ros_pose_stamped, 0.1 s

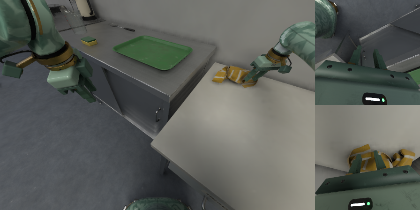R 693 -501 855, 17 2 -99, -9 100 0, 36. L 476 217 954, 17 0 -99, 95 25 16, 36. Base. Head 0 50. Camera 225 0 1194, 64 0 -77, 0 -100 0
right_pose: {position: {x: 0.6929, y: -0.5014, z: 0.8552}, orientation: {x: -0.042, y: 0.995, z: 0.004, w: 0.085}}
right_gripper: {position: 0.0364}
left_pose: {position: {x: 0.4759, y: 0.2171, z: 0.9541}, orientation: {x: 0.609, y: 0.789, z: 0.049, w: 0.067}}
left_gripper: {position: 0.0358}
base: {forward: 0.0000, left: 0.0000, turn_left: 0.000}
head: {pan: -0.001, tilt: 0.872}

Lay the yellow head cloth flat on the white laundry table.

right_pose: {position: {x: 0.6935, y: -0.5002, z: 0.8406}, orientation: {x: -0.084, y: 0.992, z: 0.008, w: 0.089}}
base: {forward: 0.0002, left: 0.0002, turn_left: 0.000}
